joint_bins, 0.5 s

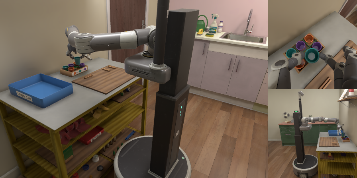R joints -54 93 -89 88 71 64 80, 782 -11 938, 42 -39 -82, -66 -75 2, 45, tips 0 -36 176, 30 105 171, 0 32 178, -30 108 170. Torso joints 815. Base. Camera -483 980 1433, 51 -73 -45, -82 -58 2

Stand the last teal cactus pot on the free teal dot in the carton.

135 133 127 112 124 128 143 51 128 128 128 128 128 128 128 128 128 128 128 128 129 128 128 128
